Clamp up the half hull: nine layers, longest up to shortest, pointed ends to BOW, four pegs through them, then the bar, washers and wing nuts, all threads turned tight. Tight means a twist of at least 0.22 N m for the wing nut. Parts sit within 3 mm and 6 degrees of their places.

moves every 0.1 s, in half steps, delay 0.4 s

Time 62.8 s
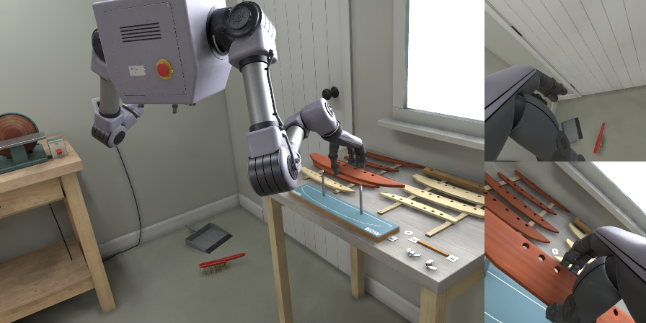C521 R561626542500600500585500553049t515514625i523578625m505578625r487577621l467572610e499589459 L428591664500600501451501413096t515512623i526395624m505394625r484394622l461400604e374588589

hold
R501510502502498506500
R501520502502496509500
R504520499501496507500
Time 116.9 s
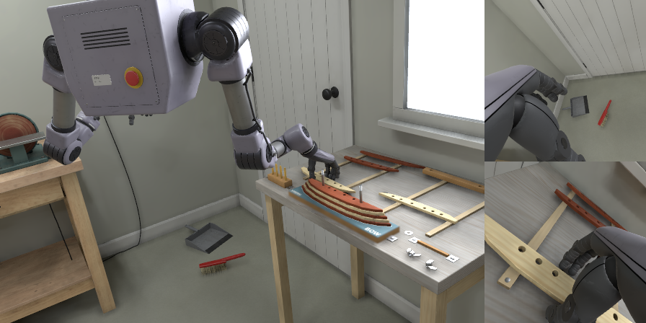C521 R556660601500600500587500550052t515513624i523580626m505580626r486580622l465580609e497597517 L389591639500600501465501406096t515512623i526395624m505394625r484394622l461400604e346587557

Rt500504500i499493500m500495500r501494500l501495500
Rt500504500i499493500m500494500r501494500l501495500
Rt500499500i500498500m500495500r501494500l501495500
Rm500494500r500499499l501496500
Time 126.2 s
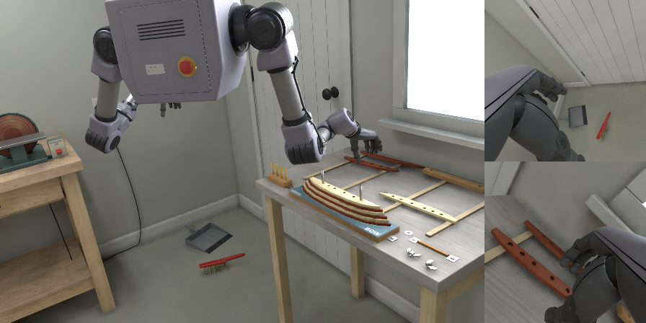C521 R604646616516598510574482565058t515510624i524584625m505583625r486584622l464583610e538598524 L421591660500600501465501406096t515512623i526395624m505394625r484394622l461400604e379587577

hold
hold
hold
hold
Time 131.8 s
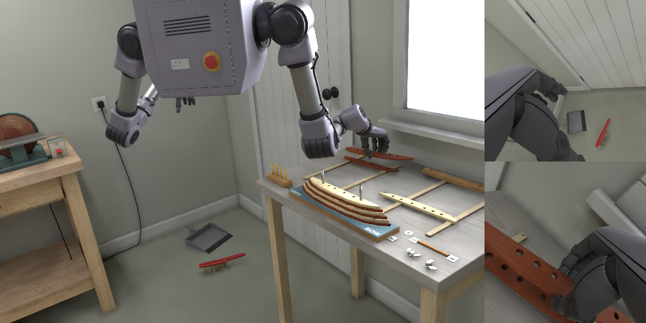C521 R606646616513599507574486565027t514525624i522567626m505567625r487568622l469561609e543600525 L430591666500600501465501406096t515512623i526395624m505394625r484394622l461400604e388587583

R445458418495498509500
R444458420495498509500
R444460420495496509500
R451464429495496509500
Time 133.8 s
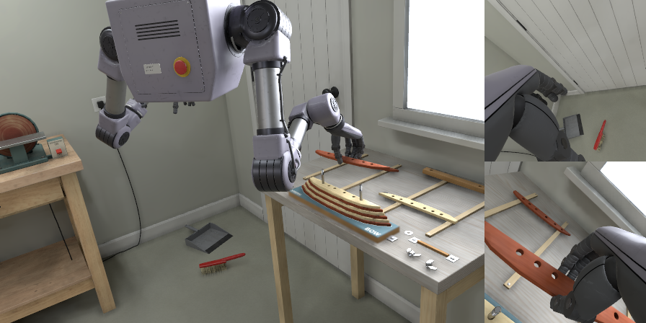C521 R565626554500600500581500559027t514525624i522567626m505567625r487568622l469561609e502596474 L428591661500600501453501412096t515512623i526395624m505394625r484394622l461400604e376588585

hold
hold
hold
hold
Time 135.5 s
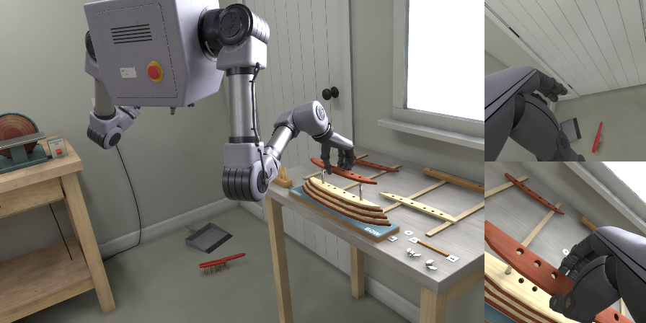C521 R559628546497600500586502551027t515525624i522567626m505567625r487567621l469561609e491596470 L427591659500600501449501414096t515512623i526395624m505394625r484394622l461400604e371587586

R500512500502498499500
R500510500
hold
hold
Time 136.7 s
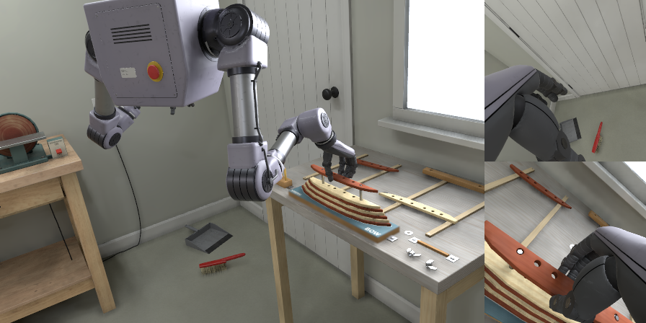C521 R559635546492600497585508552027t515525624i522567626m505567625r487567621l469561609e495596469 L427591659500600501449501414096t515512623i526395624m505394625r484394622l461400604e371587586

R496530498507500487500
R495532497
R498528497
R500516500502500499500
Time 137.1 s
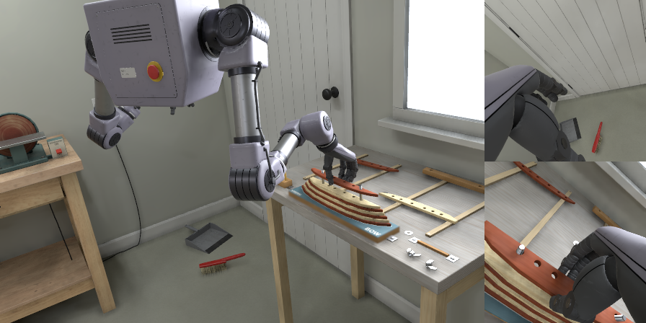C521 R559639546493600498585508552027t515525624i522567626m505567625r487567621l469561609e494596469 L427591659500600501449501414096t515512623i526395624m505394625r484394622l461400604e371587586

hold
hold
R500500500t502534488i498480493m500491497r500496499
Rt501512497i499493498m500497499r500499500
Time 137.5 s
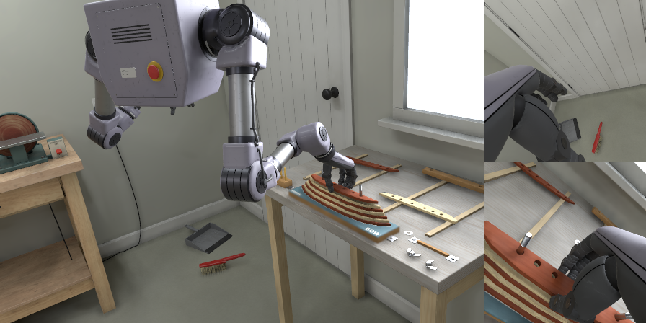C521 R559644546497600500585502552027t515525624i522567626m505567625r487567621l469561609e490596468 L427591659500600501449501414096t515512623i526395624m505394625r484394622l461400604e371587586

Rt500499500i500501500m500501500r500501500
Rl500501500
Ri500501500r500501500l500502500
Rt500500499m500501500r500501500
Rt500498500i500502500m500503500r500503500l499504500
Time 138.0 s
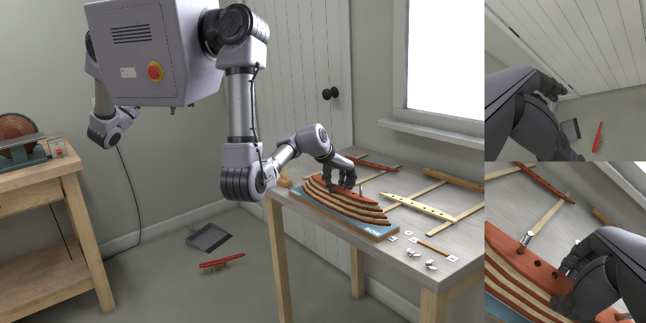C521 R559644546497600501585502552029t515524624i522568626m505568625r487568622l469561609e490595468 L427591659500600501449501414096t515512623i526395624m505394625r484394622l461400604e371587586

Rt500494500i501506500m500507500r499506500l498508500
Rt500493500i501508499m500508500r499508500l498511500
Rt500496500i501505499m500505500r500505500l498510500
Rt500499500m500501500
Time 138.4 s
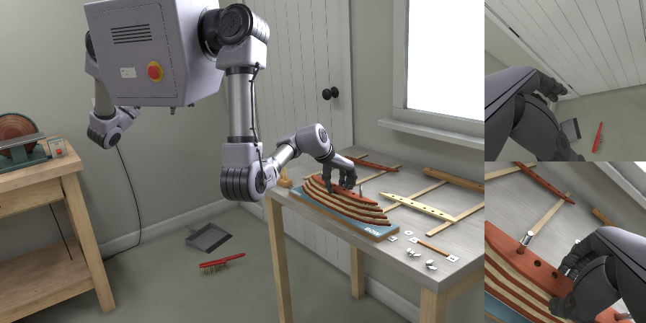C521 R559644546497600501585502552032t515522624i522570626m505570625r487569622l469563609e490595468 L427591659500600501449501414096t515512623i526395624m505394625r484394622l461400604e371587586

hold
R500496500l500501500
R502476499t500501500
R512458498
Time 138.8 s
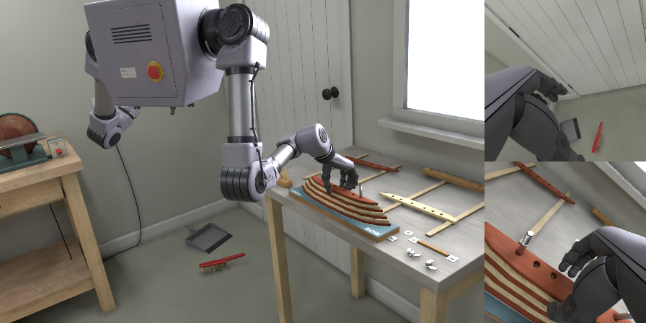C521 R559644546497600501585502552046t515516624i523577625m505577625r487577622l466575609e490595468 L427591659500600501449501414096t515512623i526395624m505394625r484394622l461400604e371587586

R547470491
R583496482499498498500
R603512479
R606518479499498498500
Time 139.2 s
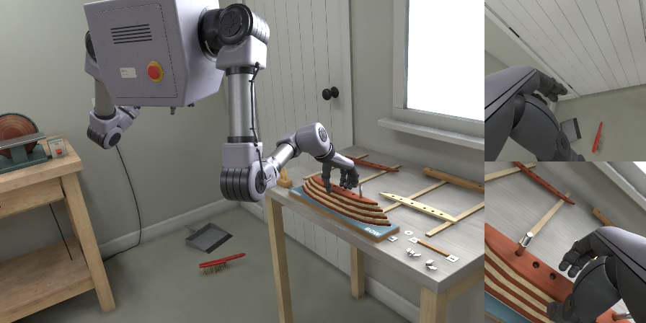C521 R559641546497600501585502552044t515517624i523576625m505576625r487577622l466576609e492595467 L427591659500600501449501414096t515512623i526395624m505394625r484394622l461400604e371587586

R602522480502498499500
R603524479500496497500
R605526478
R602526480500498497500
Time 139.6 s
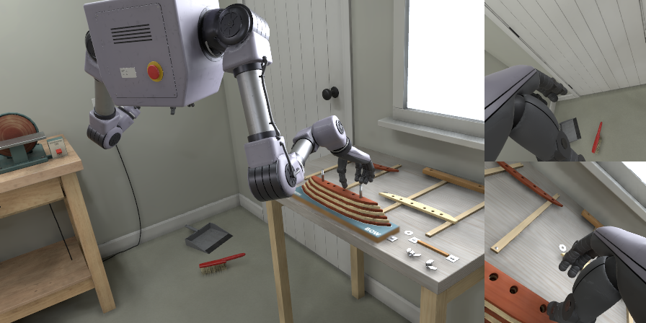C521 R576641543498600500585502553044t515517624i523576625m505576625r487577622l466576609e516591459 L427591659500600501449501414096t515512623i526395624m505394625r484394622l461400604e371587586

R602526480500498497500
R596530480500498497500
R566542486500498497500
R531554494
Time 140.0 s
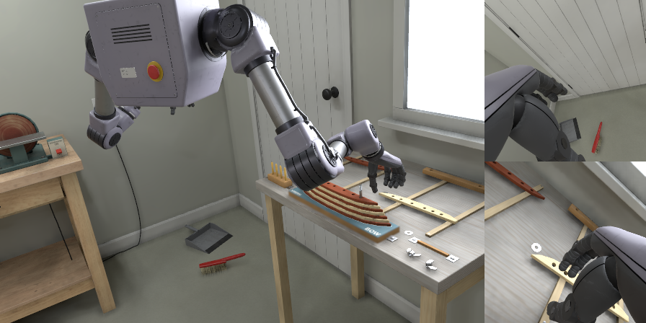C521 R598646539499600500584501555044t515517624i523576625m505576625r487577622l466576609e534584459 L427591659500600501449501414096t515512623i526395624m505394625r484394622l461400604e371587586

R506552498
R498536501
R498518501
hold
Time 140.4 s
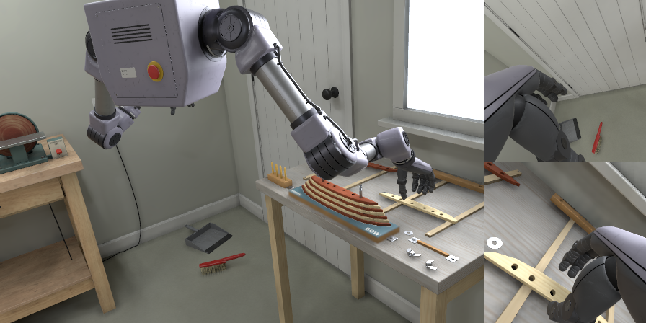C521 R615653535500600500583500556044t515517624i523576625m505576625r487577622l466576609e540585466 L428591659500600501449501414096t515512623i526395624m505394625r484394622l461400604e371587586

hold
hold
Rt500503500i500497500m500496500r500496500l501497500
R500500500t500505500i500496500m500495500r500495500l501495500
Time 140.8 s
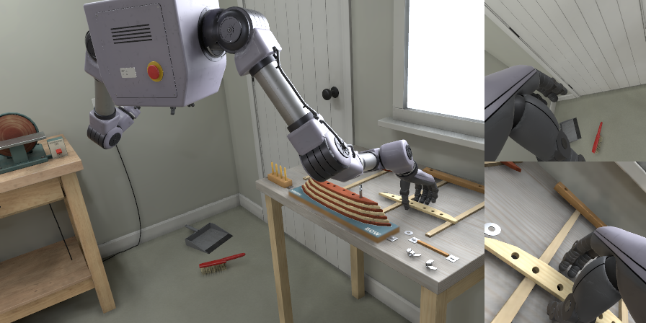C521 R615660535500600500583500556044t515517624i523576625m505576625r487577622l466576609e538587469 L427591659500600501449501414096t515512623i526395624m505394625r484394622l461400604e371587586

Ri500496500m500495500r500495500l501495500
Rt500504500i500496500m500495500r500495500l501495500
Rt500503500i500496500m500495500r500495500l501495500
Rt500503500i500496500m500495500r500495500l501495500
Rt500503500i500496500m500495500r500495500l501495500
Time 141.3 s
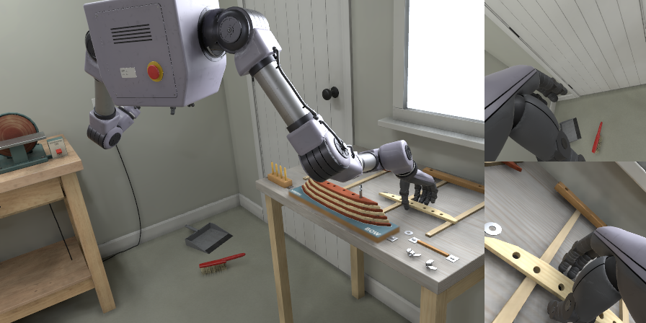C521 R615660535500600500583500556037t515521624i523573625m505572625r487573622l467573609e538587469 L427591659500600501449501414096t515512623i526395624m505394625r484394622l461400604e371587586

Rt500504500i500496500m500495500r500495500l501495500
Rt500499500i500496500m500500499r500495500l501495500
Ri500496500r500499500l501495500
Rt500501499i500501500m500499499r500499500l501497500
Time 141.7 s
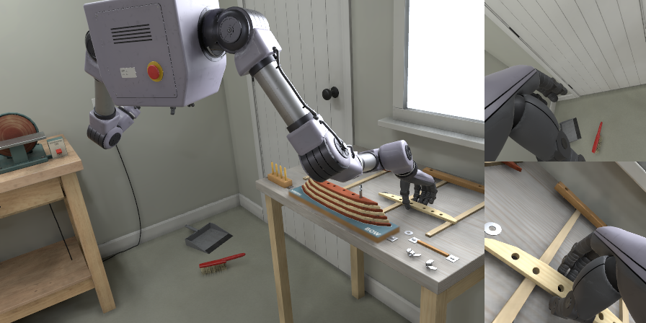C521 R615660535500600500583500556029t515524624i522569625m505567626r487567622l468567609e538587469 L427591659500600501449501414096t515512623i526395624m505394625r484394622l461400604e371587586

Rt501520495i500494498m500494499r500497499l500499500
Rt503536487i499486495m500489497r500495498
Rt505544480i498477491m500486495r501493497l500501500
R500484500m500486494
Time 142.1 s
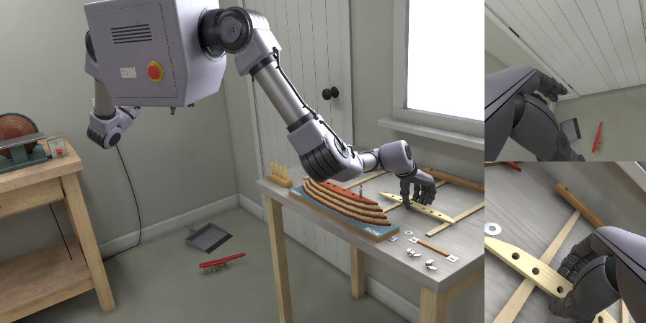C521 R615660535500600500583500556028t515522624i522565625m505566625r488564622l469560609e538587469 L427591659500600501449501414096t515512623i526395624m505394625r484394622l461400604e371587586

R498458501i498476491m500485494
R497440505500486500500
R494438512500462500500
R491440520498444501500m500486494
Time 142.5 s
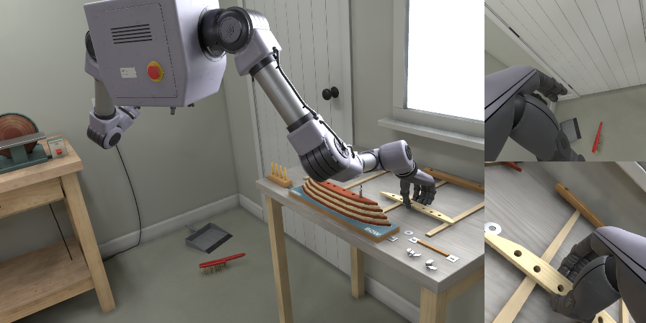C521 R615659535500600500583500556023t516527624i522565625m505564625r488563622l469561609e538586468 L427591659500600501449501414096t515512623i526395624m505394625r484394622l461400604e371587586

R489446524500434500500
R487450526501432502500
R487448526501430502500
R490446526501432502500
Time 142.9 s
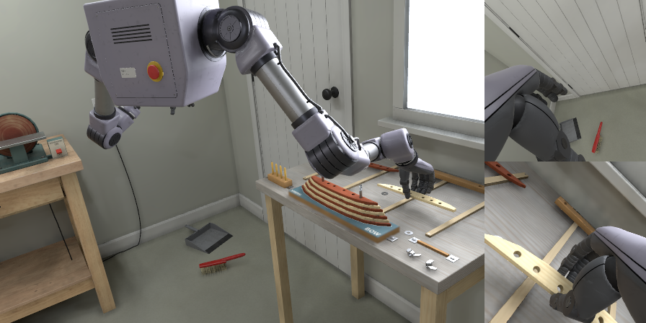C521 R614648537501600500572500570023t516527624i522565625m505564625r488563621l469561609e545578460 L427591659500600501449501414096t515512623i526395624m505394625r484394622l461400604e371587586

R487446526501432502500
R487448526501432502500
R487448526501430502500
R475456517501434502500
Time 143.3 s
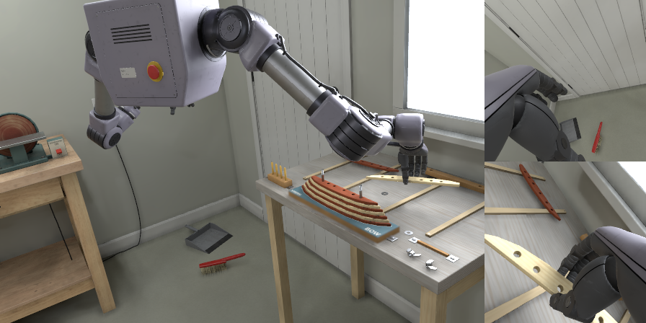C521 R612637542501600500531500595023t516527624i522565625m505564625r488563621l469561609e557567458 L427591659500600501449501414096t515512623i526395624m505394625r484394622l461400604e371587586

R451466503501434502500
R425480486498434501500
R406494472498438501500
R395502464500442503500
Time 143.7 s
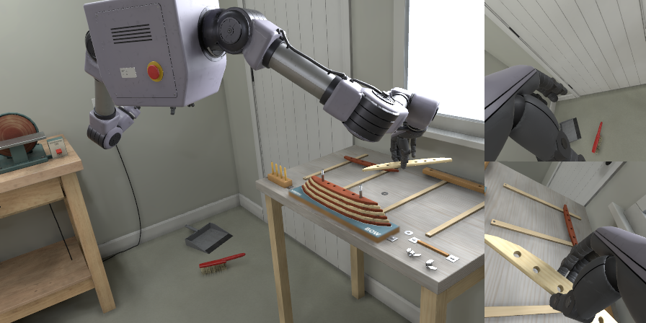C521 R609627547500600500484500599023t516527624i522565625m505564625r488563621l469561609e564562464 L427591659500600501449501414096t515512623i526395624m505394625r484394622l461400604e371587586

R388504459500440503500
R386504460501440502500
R388504462501440502500
R389504460500442503500
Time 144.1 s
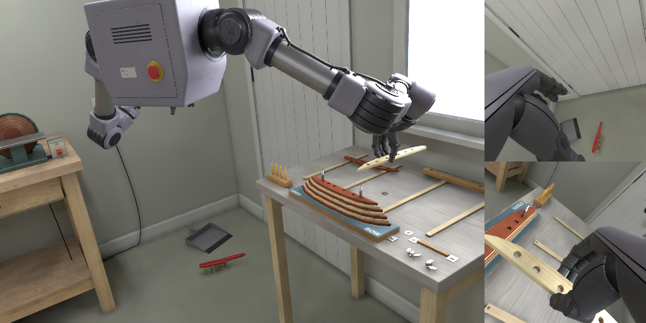C521 R593623544501600500442501581023t516527624i522565625m505564625r488563621l469561609e565557459 L427591659500600501449501414096t515512623i526395624m505394625r484394622l461400604e371587586

R388504462498440501500
R389506460498442501500
R386506460500440503500t504542480m500485494r500495499l500499500
R401504466501448502500
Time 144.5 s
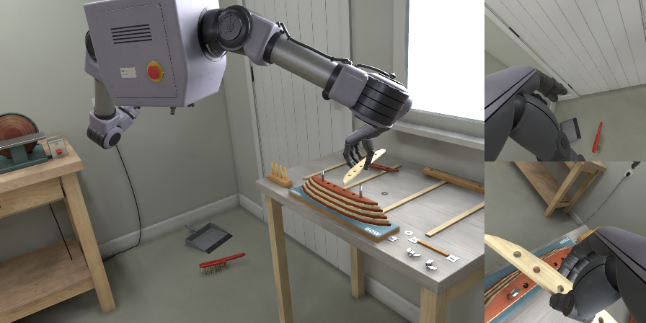C521 R569624535501600500413500550023t516527624i522565625m505564625r488563621l469561609e563554453 L427591659500600501449501414096t515512623i526395624m505394625r484394622l461400604e371587586

R420502474500458500500
R451502483498474501500m500485493r501493498
R477500493498488501500
hold
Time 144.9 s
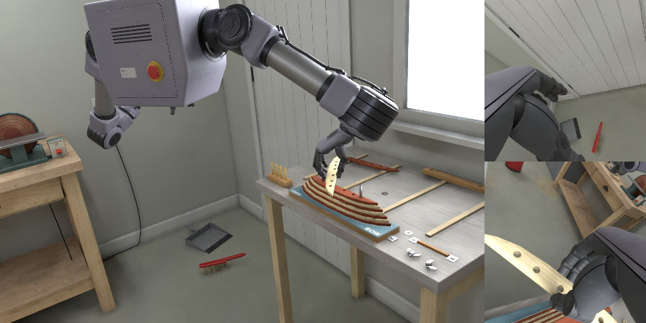C521 R546625527500600500400500509023t515527624i522565625m505564625r488563622l469561609e553565450 L427591659500600501449501414096t515512623i526395624m505394625r484394622l461400604e371587586

hold
hold
B500498503
B497492513
